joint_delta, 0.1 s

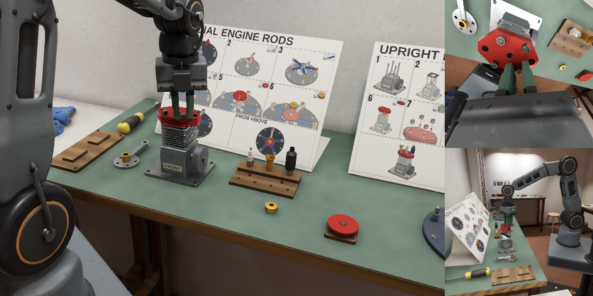R joints -24 9 108 -1 62 146, 431 160 159, 1 0 -100, 84 -54 1, 15. Torso joints 462. Base. Camera -5 -469 488, 57 66 -48, 76 -65 2

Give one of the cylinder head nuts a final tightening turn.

R500500500499499492509 B500500500
